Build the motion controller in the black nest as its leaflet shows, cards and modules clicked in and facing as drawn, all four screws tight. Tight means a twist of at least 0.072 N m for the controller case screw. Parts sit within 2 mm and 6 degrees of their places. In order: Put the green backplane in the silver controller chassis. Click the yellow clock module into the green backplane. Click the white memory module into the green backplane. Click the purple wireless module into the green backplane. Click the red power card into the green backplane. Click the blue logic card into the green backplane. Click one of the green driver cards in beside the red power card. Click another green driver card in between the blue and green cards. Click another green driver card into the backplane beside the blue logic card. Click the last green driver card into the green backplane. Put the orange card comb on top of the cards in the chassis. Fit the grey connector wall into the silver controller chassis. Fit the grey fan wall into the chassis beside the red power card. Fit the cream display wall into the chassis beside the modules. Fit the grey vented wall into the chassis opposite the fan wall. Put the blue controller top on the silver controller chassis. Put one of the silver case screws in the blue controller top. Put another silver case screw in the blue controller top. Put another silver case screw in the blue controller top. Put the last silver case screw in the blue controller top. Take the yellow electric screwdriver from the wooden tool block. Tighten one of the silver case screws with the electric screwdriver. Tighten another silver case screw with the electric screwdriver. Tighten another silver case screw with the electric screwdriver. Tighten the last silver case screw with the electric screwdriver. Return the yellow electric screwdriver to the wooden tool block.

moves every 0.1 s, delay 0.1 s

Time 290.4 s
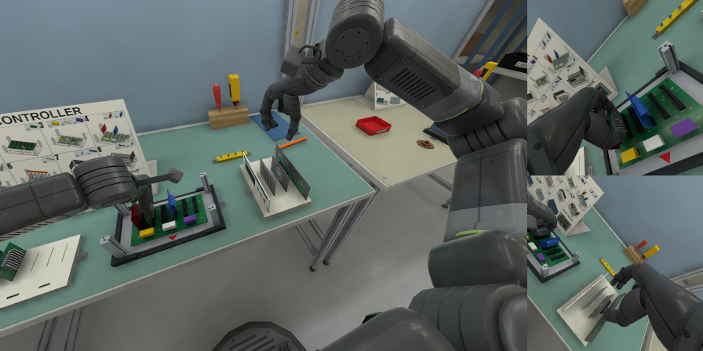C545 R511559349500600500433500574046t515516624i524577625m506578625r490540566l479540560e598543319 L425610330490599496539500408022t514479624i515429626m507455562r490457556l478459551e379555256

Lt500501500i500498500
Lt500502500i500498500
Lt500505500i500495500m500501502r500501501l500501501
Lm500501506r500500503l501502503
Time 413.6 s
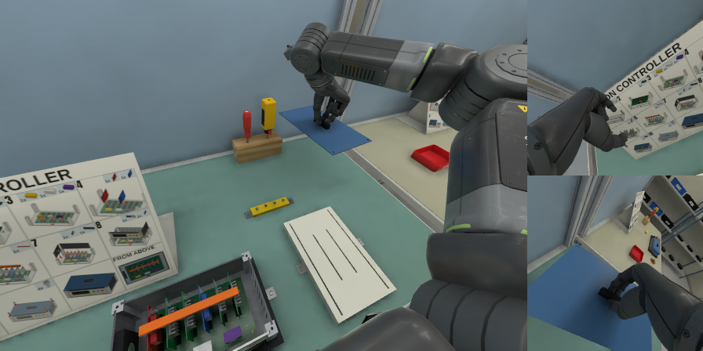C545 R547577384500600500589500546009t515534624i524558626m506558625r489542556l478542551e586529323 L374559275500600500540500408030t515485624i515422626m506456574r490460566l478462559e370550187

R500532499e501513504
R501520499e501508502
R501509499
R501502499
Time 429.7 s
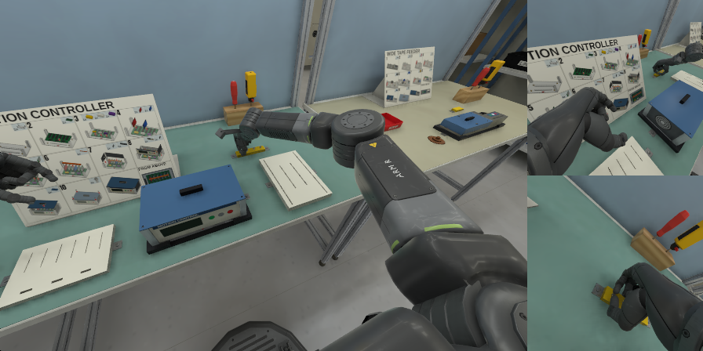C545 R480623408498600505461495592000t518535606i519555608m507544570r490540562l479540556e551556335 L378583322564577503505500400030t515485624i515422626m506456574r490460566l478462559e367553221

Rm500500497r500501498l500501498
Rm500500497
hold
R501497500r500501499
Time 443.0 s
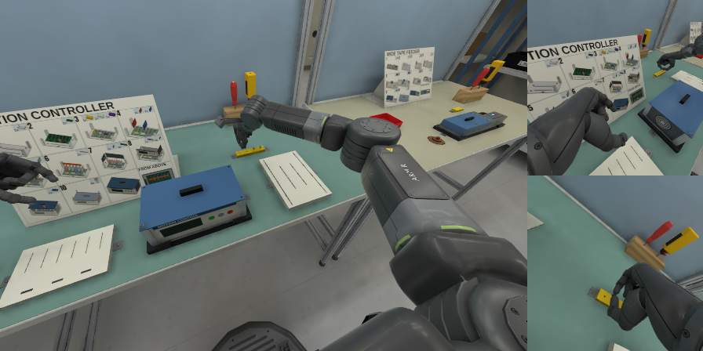C545 R477609401494600505461493592000t517536606i519554607m506544567r490541559l479540554e557559335 L378583322564577503505500400030t515485624i515422626m506456574r490460566l478462559e367553221

R460487457499500504500e486492501
R460487457499500504500
R460487457499500504500
R461487457499500504500
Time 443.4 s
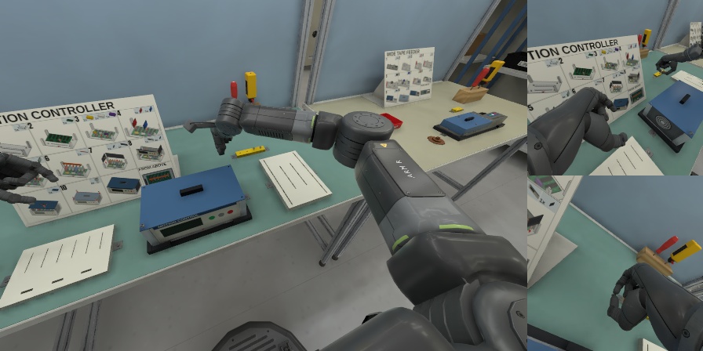C545 R460604383489599504462492592000t517536606i519554607m506544567r490541559l479540554e551557335 L378583322564577503505500400030t515485624i515422626m506456574r490460566l478462559e367553222

R460487457500500504500e473495499
R461487457500500504500e471494498
R460487457500500504500e469495496
R461487457499500504500e467496494
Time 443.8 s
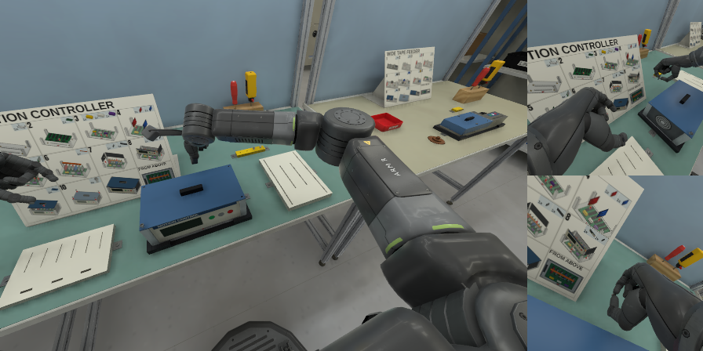C545 R442599365483598504463490592000t517536606i519554607m506544567r490541559l479540554e540554334 L378583322564577503505500400030t515485624i515422626m506456574r490460566l478462559e367553222

R461488457499500504500e466496493
R461489457499500504500e464497491
R462494459500500504500e464500489
R466499464500500504500e467502488
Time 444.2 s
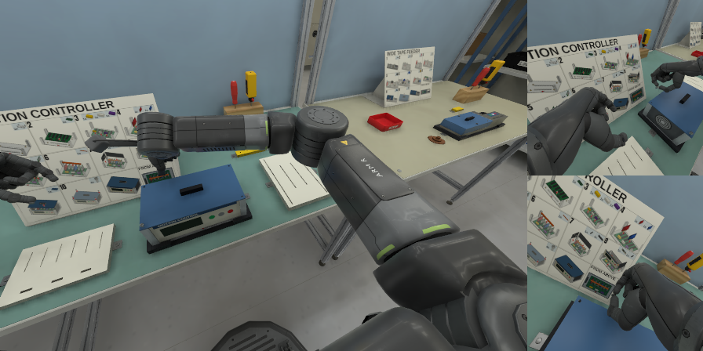C545 R425595348477597503463488592000t517536606i519554607m506544567r490541559l479540554e525553331 L378583322564577503505500400030t515485624i515422626m506456574r490460566l478462559e367553222

R480510477500500503500
R492515489
R499511497
hold
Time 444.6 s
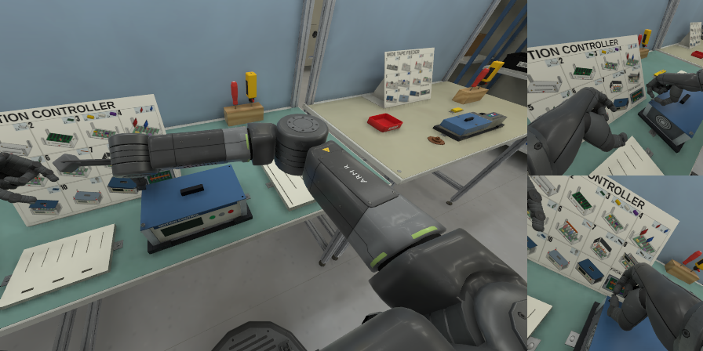C545 R419600342475597503464487592000t517536606i519554607m506544567r490541559l479540554e520556329 L378583322564577503505500400030t515485624i515422626m506456574r490460566l478462559e368553222

hold
hold
R501499500497500498500
R502499500494499497500
R502499501492499496500
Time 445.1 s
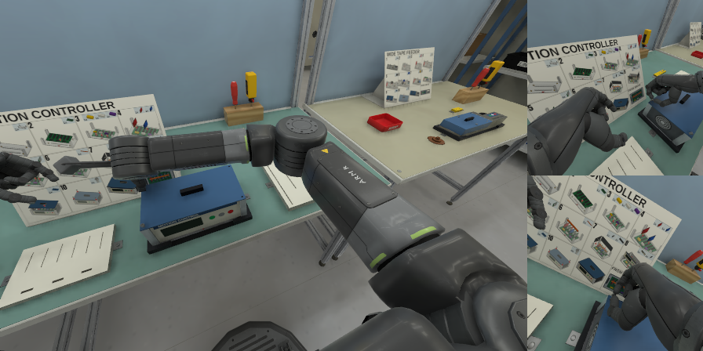C545 R419600342477597501464491593000t517536606i519554607m506544567r490541559l479540554e519556328 L378583322564577503505500400030t515485624i515422626m506456574r490460566l478462559e367553222

R501499500492500496500
R501499500492500496500
R501498499491500496500
R501499500491500496500
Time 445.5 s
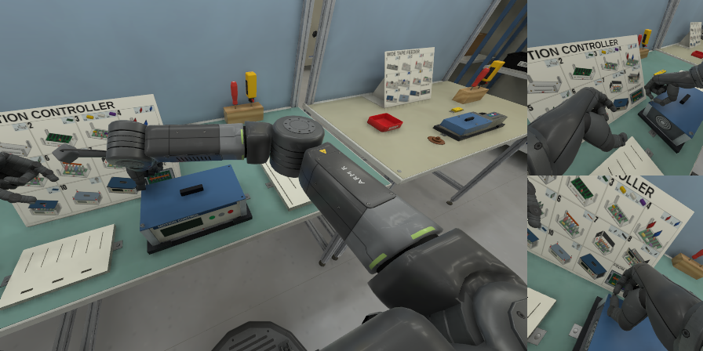C545 R419600342482598489463504593000t517536606i519554607m506544567r490541559l479540554e517556327 L378583322564577503505500400030t515485624i515422626m506456574r490460566l478462559e367553222

R501499500492500495500
R501499500492499495500
R501499500492499496500e491496495
R502500500491500496500t501503498i500498499l500501499
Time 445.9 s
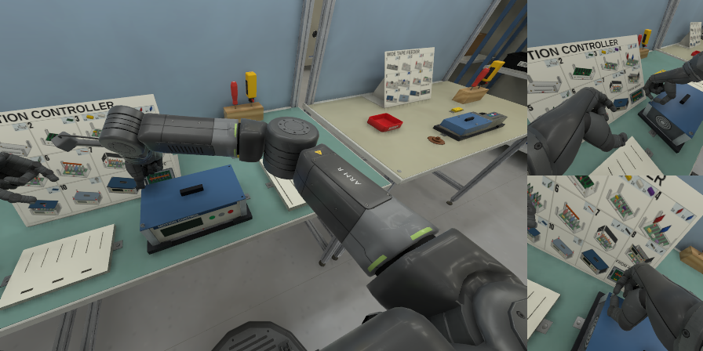C545 R420601341489597477463518591000t517536606i519554607m506544567r490541559l479540554e514555326 L378583322564577503505500400030t515485624i515422626m506456574r490460566l478462559e368553222

R501499500492500496500e489494494
R501499500492500496500
R501498501492500496500e488493492
R501499500492500496500
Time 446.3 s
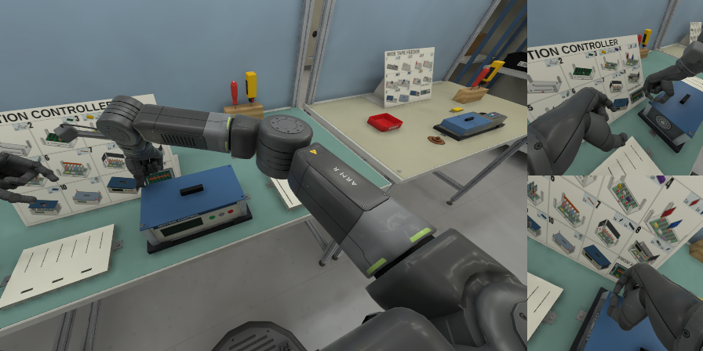C545 R420601341495594465464531588000t518536606i519554608m506544567r490541559l478541553e510553323 L378583322564577503505500400030t515485624i515422626m506456574r490460566l478462559e367552222

R502499500493499497500
R502500499496499498500
hold
hold
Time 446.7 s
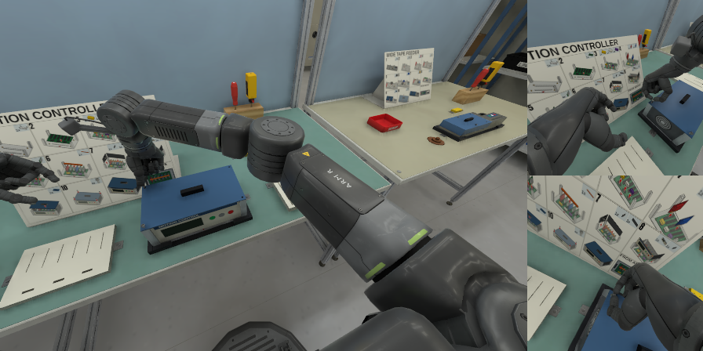C545 R420601341499590457465540585000t518536606i519555608m506544567r490541559l478541553e507553322 L378583322564577503505500400030t515485624i515422626m506456574r490460566l478462559e368553222

hold
R502498499502500501500
R501498499505500502500
R501498498506500503500
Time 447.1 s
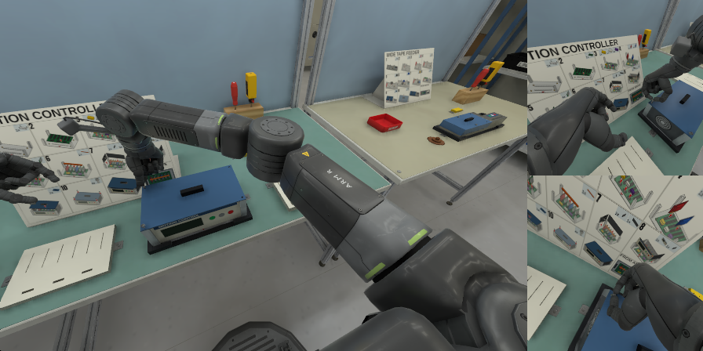C545 R420601341498591459465538586000t518536606i519555608m506544567r490541559l478541553e508553322 L378583322564577503505500400030t515485624i515422626m506456574r490460566l478462559e368553222

R501498498505500503500
R502499499503500502500
hold
Rt500502499
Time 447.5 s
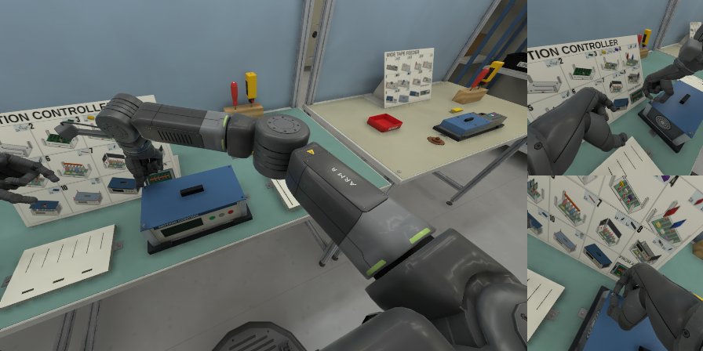C545 R420601341495594465464531588000t518536606i519555608m506544567r490541559l478541553e510553324 L378583322564577503505500400030t515485624i515422626m506456574r490460566l478462559e367553222

Rr500500501l501499501
Rm500500501
hold
R502500500501500501500
R503501500502500501500
R503502500
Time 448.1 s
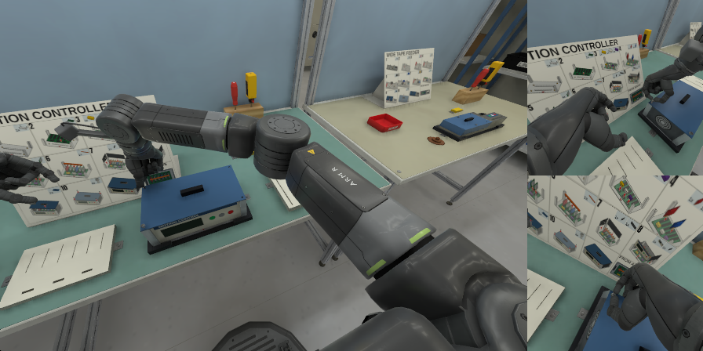C545 R420601341495594466463530588000t518536606i519555608m506544568r490541560l479540554e511554324 L378583322564577503505500400030t515485624i515422626m506456574r490460566l478462559e368553222

R502501499
R501500499
hold
hold
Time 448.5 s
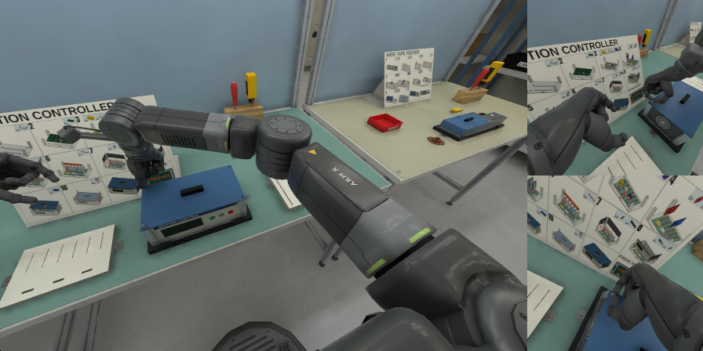C545 R420602341495594466463529588000t518536606i519555608m506544568r490541560l479540554e511554324 L378583322564577503505500400030t515485624i515422626m506456574r490460566l478462559e367553222

hold
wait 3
R501500499
R501501499
R502501500
